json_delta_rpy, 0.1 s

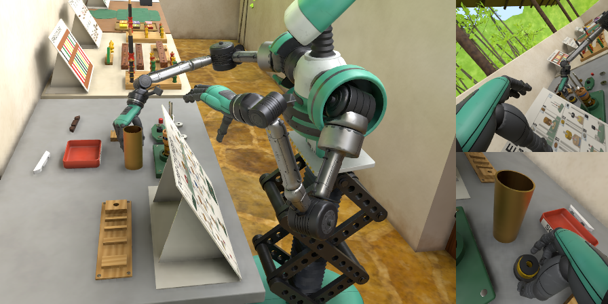R 596 -193 844, -18 23 -96, 78 62 0, 36, tips 15 12 124, 15 81 126, 6 44 74, -10 40 66, -21 39 60. L 410 206 1118, 31 -52 -80, -41 69 -60, 96, tips 15 12 123, 21 -106 124, 4 -106 125, -13 -107 122, -28 -104 102. Base. Camera 578 1174 1536, -20 -86 -46, -98 19 7

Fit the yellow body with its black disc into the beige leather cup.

{"right": {"grip": 0.24, "thumb": {"thumb_x": 0.0, "thumb_y": 2.7, "thumb_z": 0.0}, "index": {"index_x": 0.0, "index_y": 1.1, "index_z": 0.0}}}
